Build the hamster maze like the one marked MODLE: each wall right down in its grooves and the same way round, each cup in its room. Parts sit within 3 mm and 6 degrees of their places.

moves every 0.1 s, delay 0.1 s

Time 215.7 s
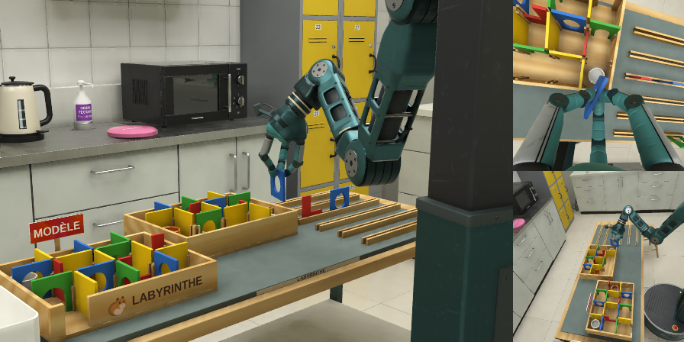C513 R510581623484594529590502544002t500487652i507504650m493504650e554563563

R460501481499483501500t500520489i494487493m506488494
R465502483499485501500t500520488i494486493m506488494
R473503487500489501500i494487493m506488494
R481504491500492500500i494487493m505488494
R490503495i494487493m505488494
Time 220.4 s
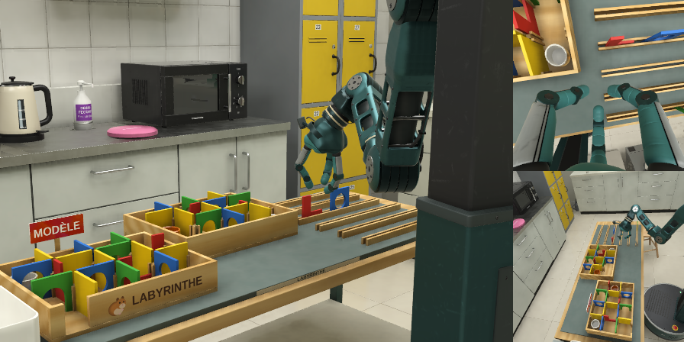C513 R545590631495597525600504502033t500475652i522512652m478512652e568566559

R550499517498519499500
R550499517498519499500
R551500517498519499500
R551500517499519499500
R550500517499518499500
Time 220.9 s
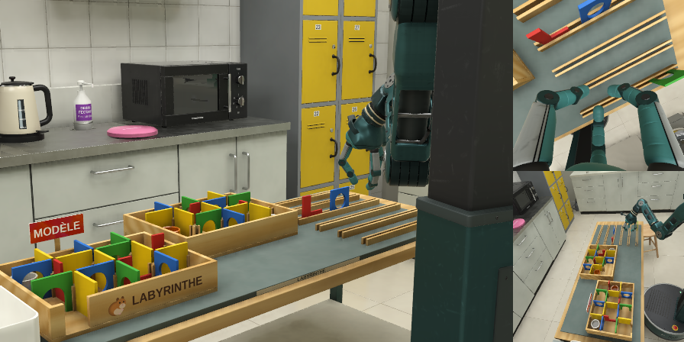C513 R572590640504598521595503468033t500475652i522512652m478512652e577563565

R550499517498518499500
R551499517498519499500
R551500517499519500500
R550501516499518500500
R543507514499516500500
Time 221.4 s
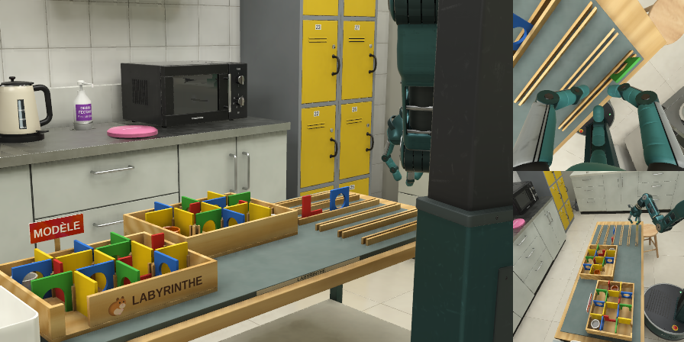C513 R597589648511598516580501440033t500475652i522512652m478512652e585558571

R535514512499513500500
R522519507500508500500
R510519504500504499500
R502513501
hold
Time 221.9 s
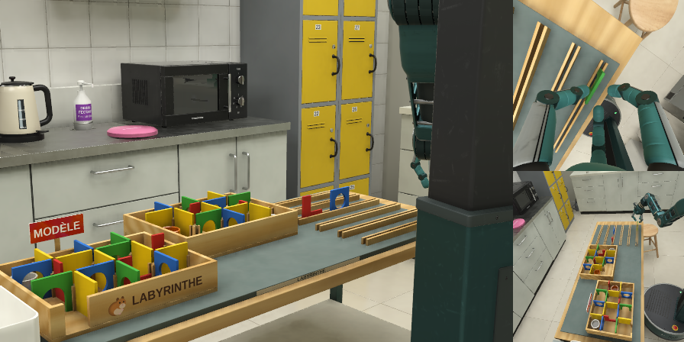C513 R613598654513599511566500425034t500475652i522513652m478512652e591554575

hold
hold
R499506500t500503500i498499500m502499500
R499512501t500505500i496498500m504498500
R499515501t500505500
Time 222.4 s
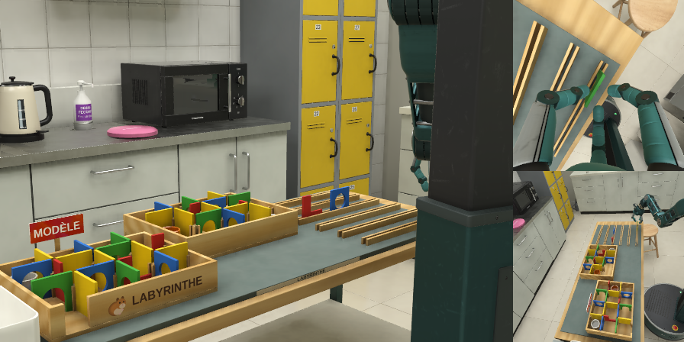C513 R613600654513598511566500425031t500476652i521512652m479512652e590555575

R499513501t500505500i496498500m504498500
R499510500t500505500i496498500m504498500
R500506500t500505500i496498500m504498500
R500503500t500505500i496497500m504498500
Rt500505500i496497500m504498500
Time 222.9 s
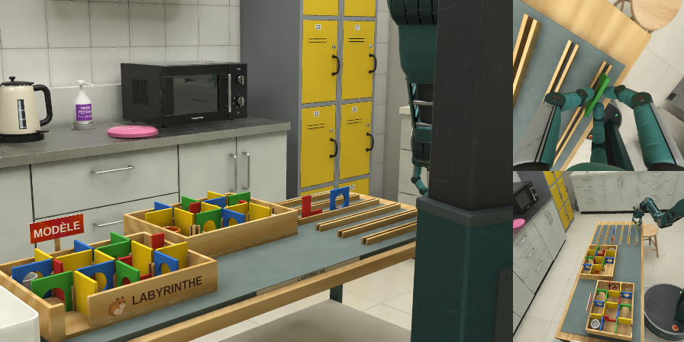C513 R613605654513598511566500425017t500485652i515509653m485509652e590555574

Rt500505500i495497500m504498500
Rt500500499i495497500m504498500
Rt500499500i500500499m505497500
hold
Rm505497499
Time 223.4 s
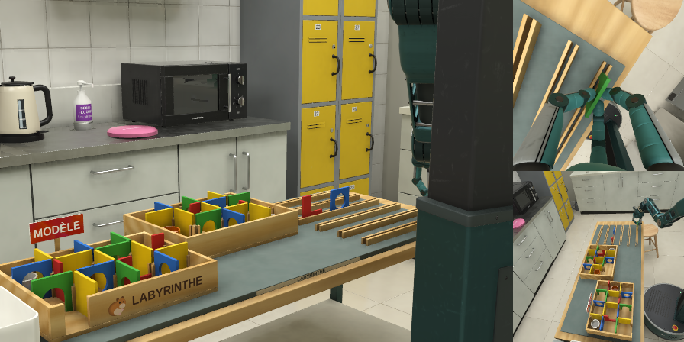C513 R613605654513598512566500425010t500486653i511506653m489506653e590555574

Rt500507497i491495497m507496496
Rt500514493i484490492m513492491
R500498500t500518490i479488487m518489486
R500490500t500518490i484491490m516490488
R500479500i486491490m515491489
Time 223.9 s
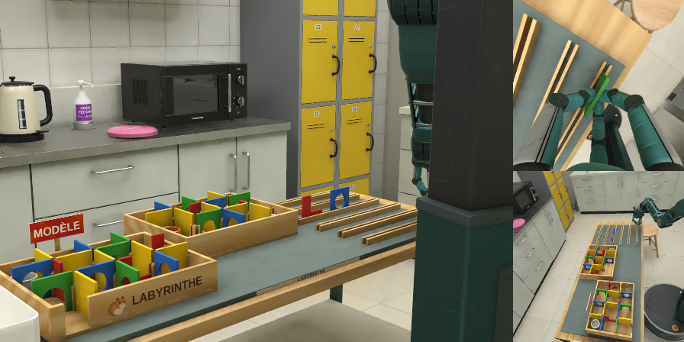C513 R613605654513598511566500425002t500486653i506504650m493504651e590555574

R500466500t500517491i486491491m514490490
R498458498500499501500i486491491m514490490
R488458495500496501500i487491491m514490490
R476463490500492500500i487491490m513490490
R462477485500488500500i487490490m513489490
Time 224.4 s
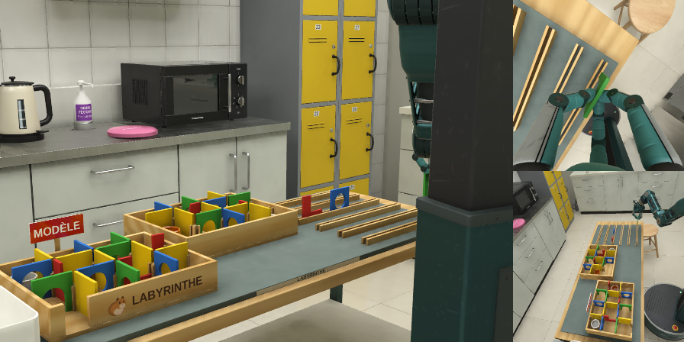C513 R611587653512598512568501427002t500487653i506504650m494504651e591553576

R453492482500485500500i487490490m513489490
R449500480500483500500i487490490m513489490
R450501480500483501500t500517490i487490490m512489490
R450500480499483501500i487490490m512488490
R450500480499484501500i488489491m512488491
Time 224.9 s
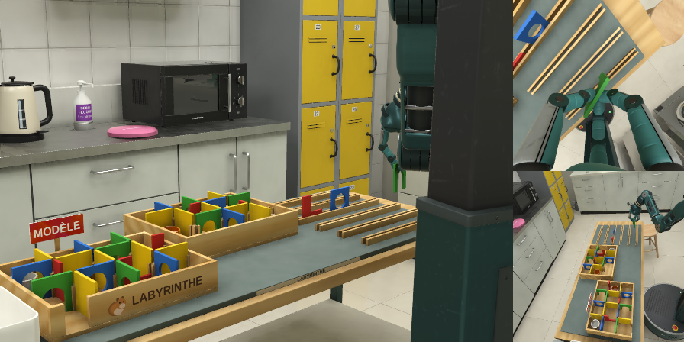C513 R584582643508598517587501451002t500487652i506504650m494504651e579560570

R450501481500484501500i488489491m512488491
R450501481500483501500i488489491m511488491
R450500480499483500500i488489491m511487491
R450500480499484500500i488489491m511487491
R450500481500484501500i488488491m511487491
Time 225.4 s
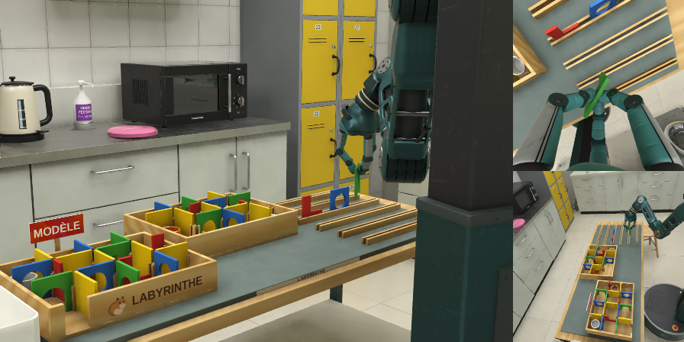C513 R560582633503598518597501477002t500487652i506504650m494504651e571563565

R450500481500483501500t500518490i488488491m510487491
R451500480500483501500i489488491m510487491
R450500480500483501500i489488491m510486491
R450500481499484501500i489488491m510486491
R450500481499484501500i489488491m510486491
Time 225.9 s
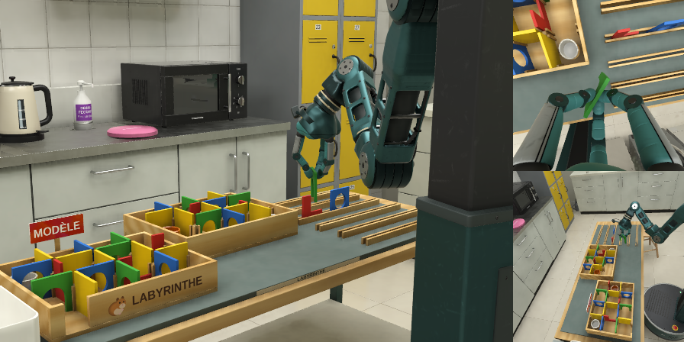C513 R533582622497598518600501507002t500487652i506504650m494504651e562565561

R450500481500483501500i489488491m509486491
R450500481500483501500i489488491m509486491
R450500480499483501500i490488491m509486491
R450499480499484501500i490488492m509486492
R450499481500484501500i490488492m509486492
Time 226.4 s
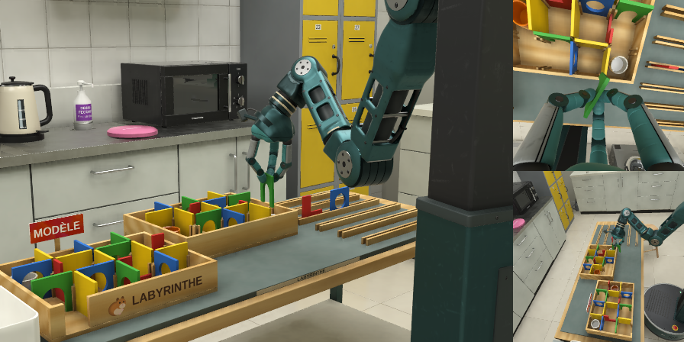C513 R506582611492598515593502538002t500487652i506504650m494504651e551563561

R451500481500484501500i490488492m508486492
R455501482500484501500i490488492m508486492
R460503485500486501500i491488492m508485492
R469504488500490501500i491488492m508485492
R478504492500493501500i491488492m508486492
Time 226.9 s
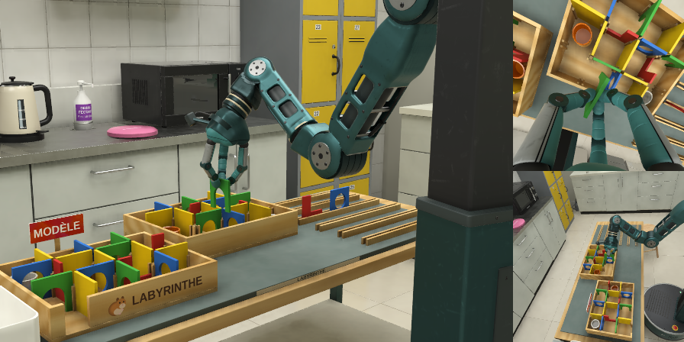C513 R481582602487598512578503562002t500487652i506504650m494504651e539559562

R489502496i491487492m508486492
R497500499i491487492m508486492
R500500499499499500500i491487492m508486492
Ri492487492m508486492
R500500500500500500500t499519489i492487492m508486492
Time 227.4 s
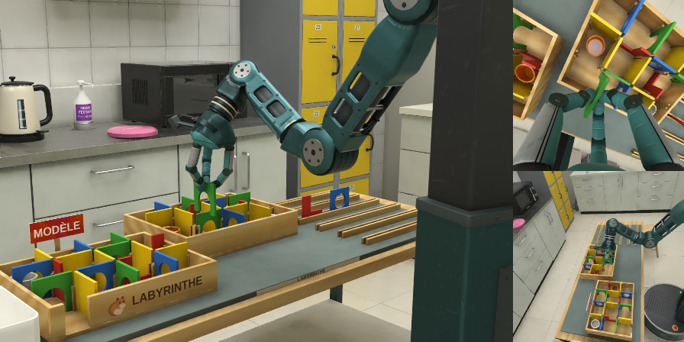C513 R475583599486598511573503568002t500487652i506504650m494504651e536558562

R501501500t499519489i492487492m508486492
R501506500501501501500t499519489i492487492m508486492
R502511500t499519489i492487492m508486492
R502514500t499519489i492486492m508486492
R501516500t499519489i492486492m508486492
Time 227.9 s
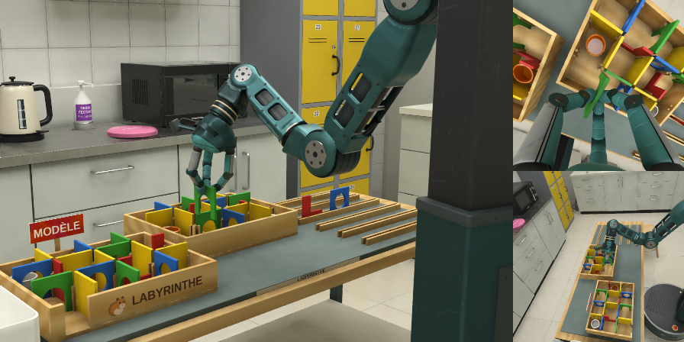C513 R475587599485598512574503567002t500487652i506504650m494504651e537559560

R500518500t499519489i492486492m508486492
R499518500t499519489i493486492m508486492
R500518500t499519489i493486492m508486492
R500519500t499519489i493486492m508486492
R500519500t499519489i493486492m508487492
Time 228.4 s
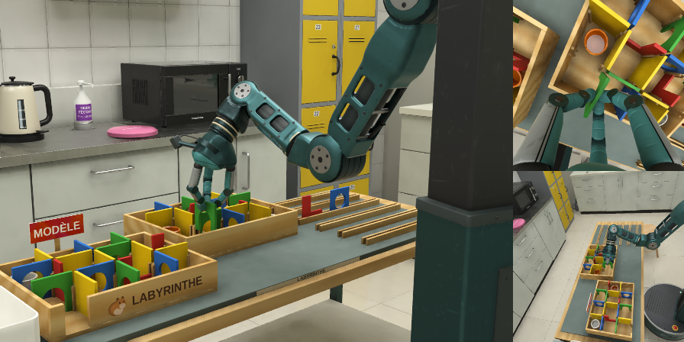C513 R475595599485598512574503567002t500487652i506504650m494504651e539561558

R500517500t499519489i493485493m508487493
R500513500t499519489i493485493m508487493
R501509500t499519489i493485493m508487493
Rt499519489i493485493m508487493
R500501500t499519489i493485493m508487493
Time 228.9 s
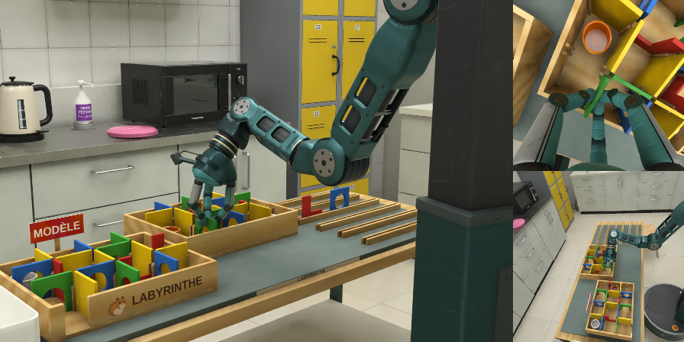C513 R475604599485598512574503567002t500487652i506504650m494504651e541562557

Rt499519489i493485493m508487493
Rt499519489i493485493m508487493
Rt499515492i493492495m507492495
R500501500t500505497i498496498m502496498
Rt500499500i501500500m499500500
Rt500499500i501501500m499501500
Rt500499500i502501500m498501500
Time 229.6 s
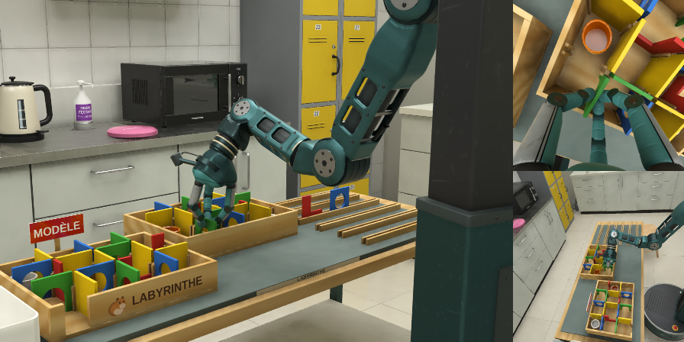C513 R475604599485598512574503567005t500485653i507504651m493504651e541562557

R500500500t500499500i502501500m498501500
R500498500t500495499i507504500m493504500
R500489500t500488499i513507501m487508501
R501479501t500491500
R507470506500503500500t500496500
R514468513499508500500i504502501
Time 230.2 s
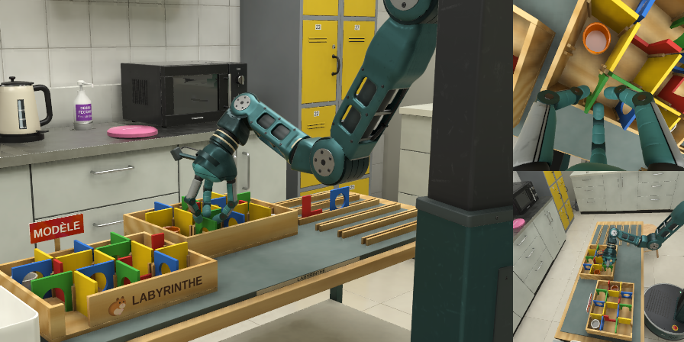C513 R476598599485598512574503567031t500474652i519511651m480511652e540561558

R523478522498513500500t500501500
R530491528497516500500
R534498531497518500500
R534500532498519500500
R534500532498519499500
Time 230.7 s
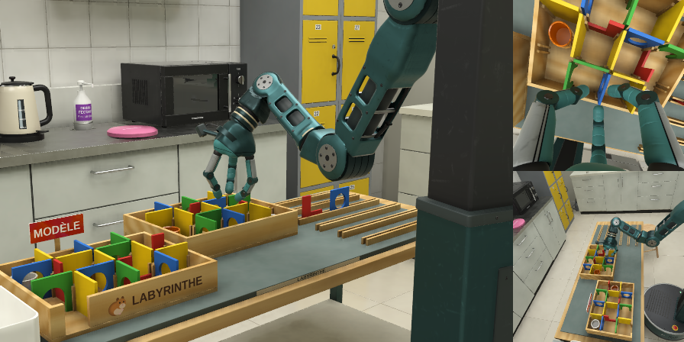C513 R488590611487599512588506547034t500475652i522513652m478513652e544561563

R534500532498518499500
R534500533498518500500
R534501532498519501500
R534500532498519501500
R534500532498518500500
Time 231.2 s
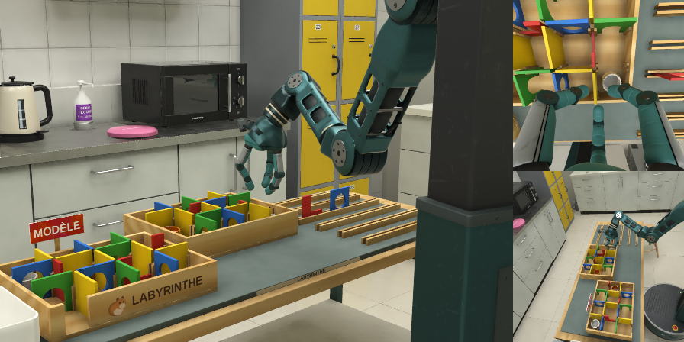C513 R506590629491599511599508514034t500475652i522513652m478513652e552560568

R534499532498518501500
R534500532498519501500
R534500532498519501500
R534500531499518501500
R534500532499518501500
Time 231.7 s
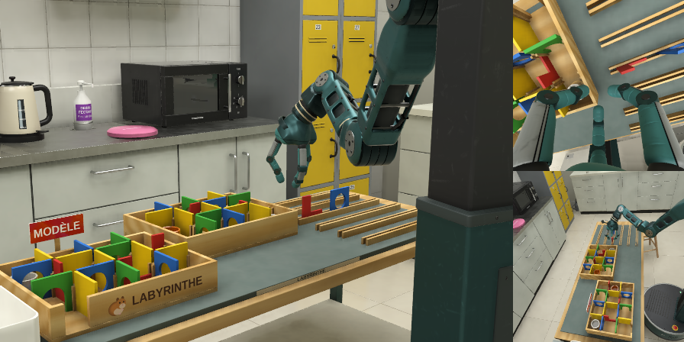C513 R527590648492599509597510476034t500475652i522513652m478513652e560555578

R534500532499519501500
R535500532499519502500
R535500531499518502500
R534499531499518502500
R533501531499518502500
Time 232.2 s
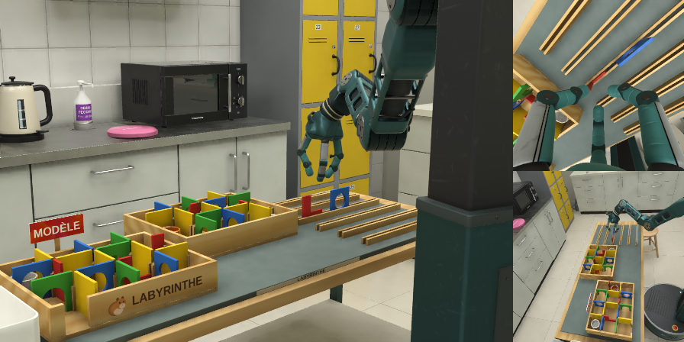C513 R545590665492599508582511444034t500475652i522513652m478513652e567548587

R530508528500516502500
R525514523500514501500
R515519514500509500500
R506519507501504500500
R502512502501501500500
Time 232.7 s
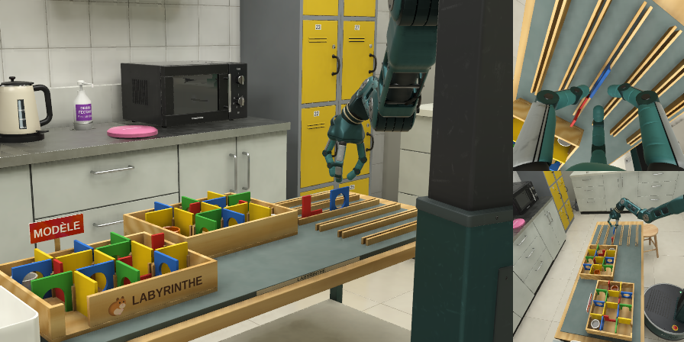C513 R558597677491599508566512426034t500475652i522513652m478513652e572541593

hold
hold
R499506500t500502500i498499500m502499500
R499512500500500499500t500504500i496498500m504498500
R499513500t500504500
